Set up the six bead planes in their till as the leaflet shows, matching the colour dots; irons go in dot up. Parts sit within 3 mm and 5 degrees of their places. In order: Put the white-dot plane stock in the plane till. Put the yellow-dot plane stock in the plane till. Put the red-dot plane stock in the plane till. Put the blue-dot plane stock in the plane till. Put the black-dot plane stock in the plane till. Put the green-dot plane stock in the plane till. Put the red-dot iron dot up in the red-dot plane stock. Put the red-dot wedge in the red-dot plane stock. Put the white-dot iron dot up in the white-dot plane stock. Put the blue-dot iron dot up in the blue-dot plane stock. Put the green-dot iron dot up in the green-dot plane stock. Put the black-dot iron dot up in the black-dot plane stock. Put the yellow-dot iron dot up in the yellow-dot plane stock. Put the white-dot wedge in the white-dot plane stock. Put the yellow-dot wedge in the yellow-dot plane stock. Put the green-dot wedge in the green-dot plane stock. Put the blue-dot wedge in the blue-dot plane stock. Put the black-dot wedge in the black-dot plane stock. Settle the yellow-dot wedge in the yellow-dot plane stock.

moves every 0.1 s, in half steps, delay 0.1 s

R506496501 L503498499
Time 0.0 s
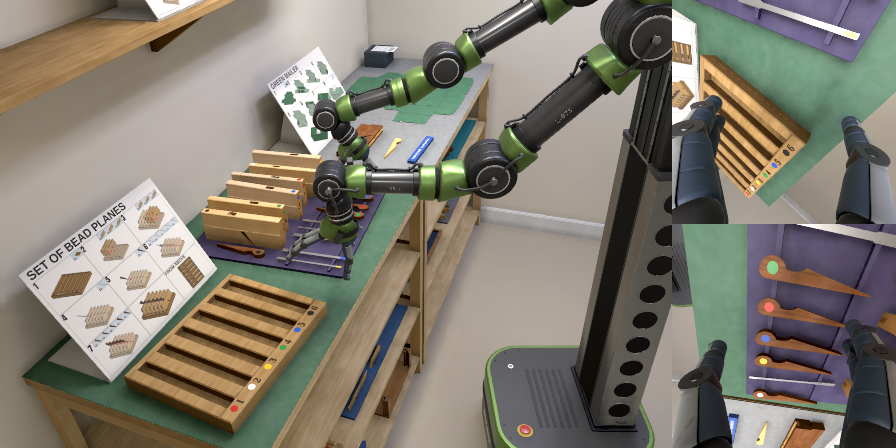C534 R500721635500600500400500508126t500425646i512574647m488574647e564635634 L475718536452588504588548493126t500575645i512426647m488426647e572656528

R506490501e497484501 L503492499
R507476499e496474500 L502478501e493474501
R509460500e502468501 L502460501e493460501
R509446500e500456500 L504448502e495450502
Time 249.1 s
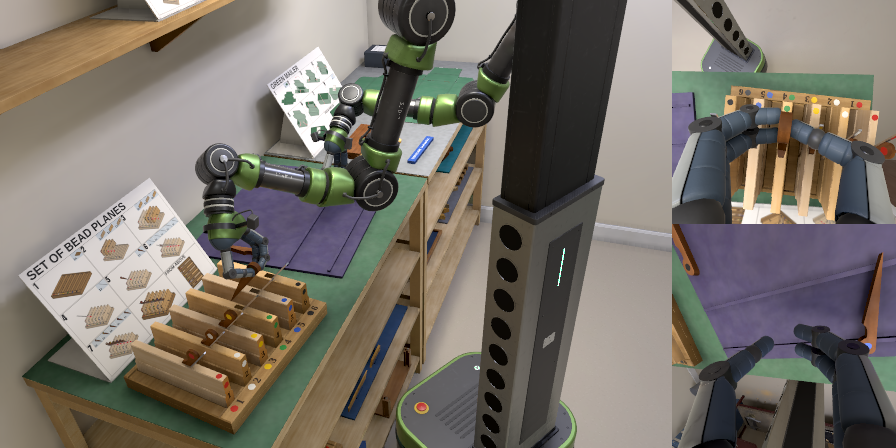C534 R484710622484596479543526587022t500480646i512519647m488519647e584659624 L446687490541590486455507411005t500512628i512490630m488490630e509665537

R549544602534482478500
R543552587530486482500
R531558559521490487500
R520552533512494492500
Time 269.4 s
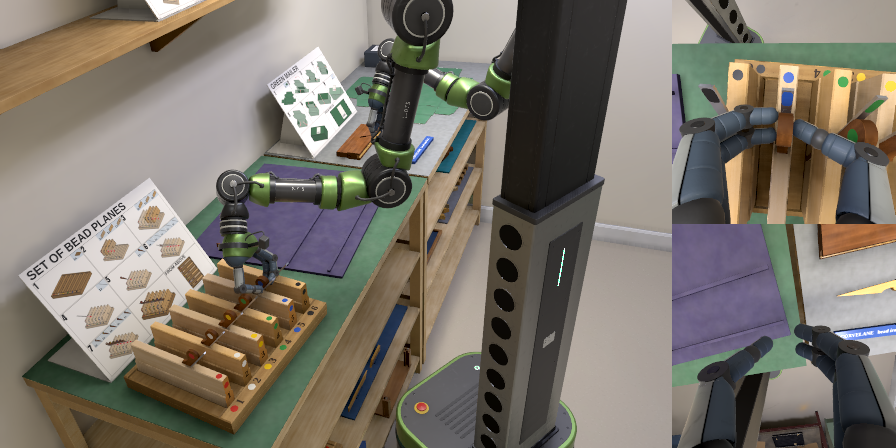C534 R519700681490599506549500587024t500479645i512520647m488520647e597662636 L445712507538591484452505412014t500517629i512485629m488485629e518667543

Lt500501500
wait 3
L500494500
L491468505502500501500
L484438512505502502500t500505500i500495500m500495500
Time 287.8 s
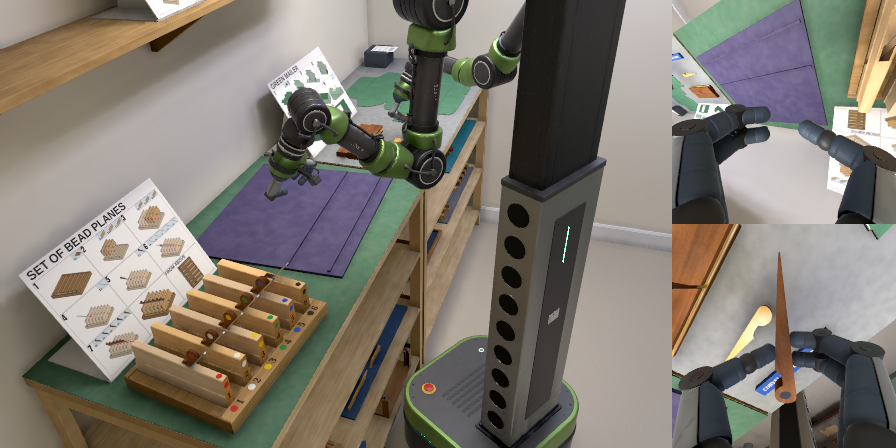C534 R553724746503600501593497536011t500485628i512513630m488513630e610655676 L463670551494585553428533439027t500523629i512479630m488479630e538669564

hold
hold
Rt500505498i500496498
hold
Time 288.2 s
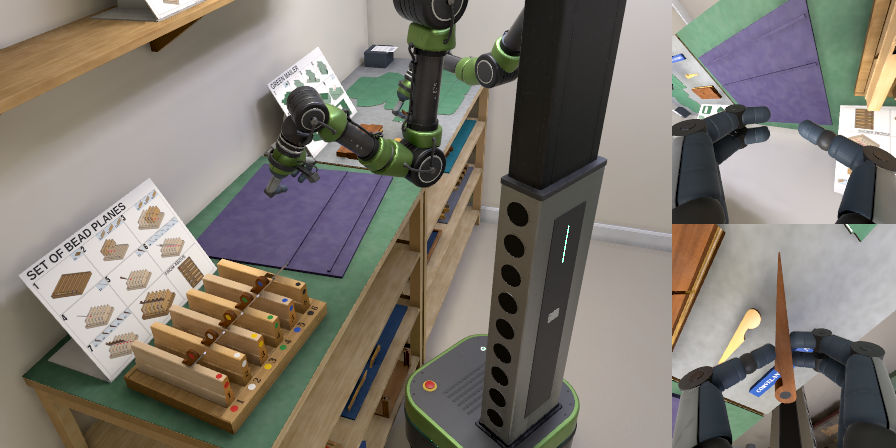C534 R553723745503600502593497536011t500485628i512513630m488513630e610655676 L462670550495585553428534439027t500523629i512479630m488479630e538669565

hold
hold
hold
hold
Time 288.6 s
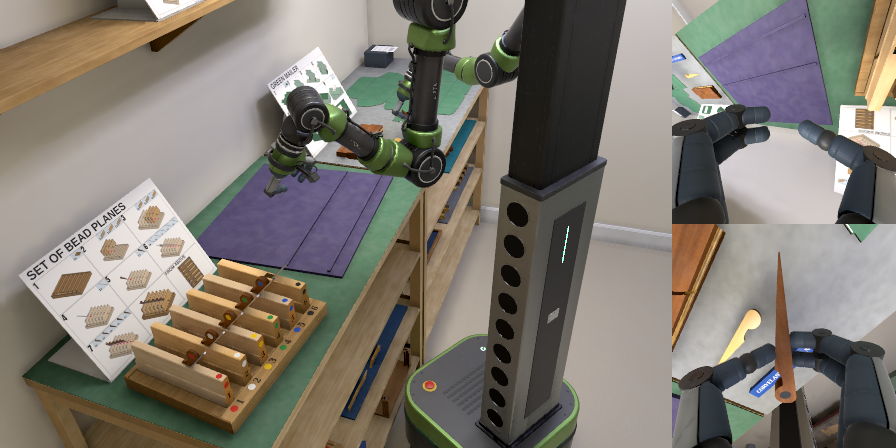C534 R553724746503600501593497535011t500485628i512513630m488513630e610655676 L462670551495585553428533439027t500523629i512479630m488479630e538669565

hold
R485492469498498505500 L501502498
R468486440493498510500 L502504501501500498500
R453482409490496513500 L503506503
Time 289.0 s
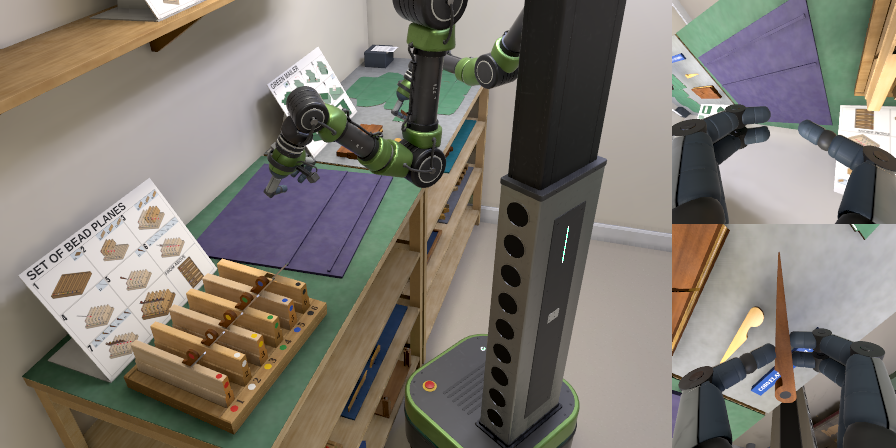C534 R550723741500600500593500536011t500485628i512513630m488513630e610657674 L462670551495585553428534439027t500523629i512479630m488479630e538669565

R444480394488496517500 L504506502502500496500
R441478386487494519500 L502506501
R440478384485494520500 L502506501
R439478386486494518500 L502506501501502498500
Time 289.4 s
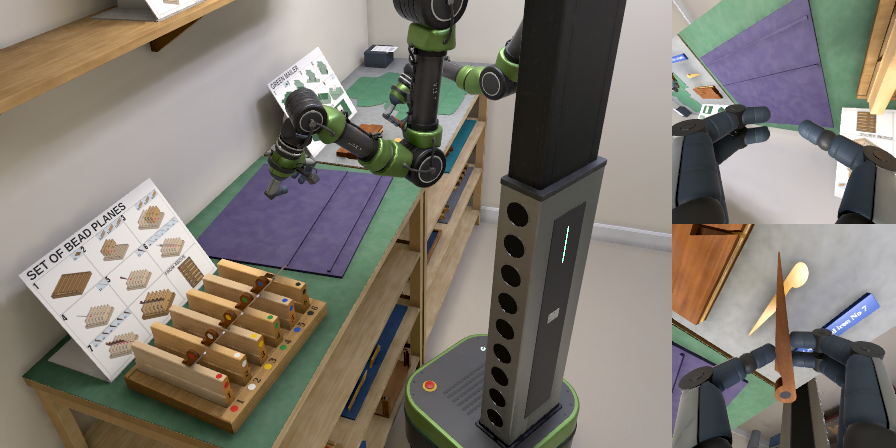C534 R539719722490599493591512539011t500485628i512513630m488513630e612661663 L462672551496584554429535439027t500523629i512479630m488479630e538669565

R439478386486494518500 L503506503
R439478386485496520500 L503506503502502496500
R439476386485496520500 L503506503
R439478386487494520500 L503506503502500496500
